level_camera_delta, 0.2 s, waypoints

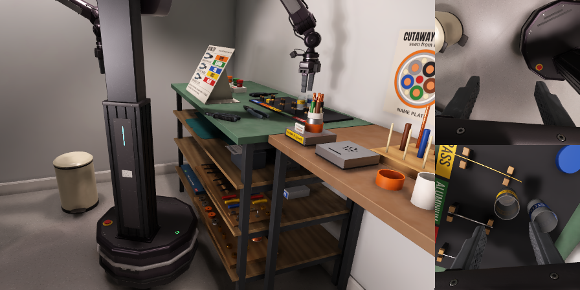R 405 229 1350, 0 100 0, 65 0 76, 52. L -584 205 1619, 0 100 0, 76 0 -65, 66. Base. Camera 1187, 1 35 94, 100 -2 0

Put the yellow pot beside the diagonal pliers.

R498504502500493500500 L501500500500500500500 B500500500
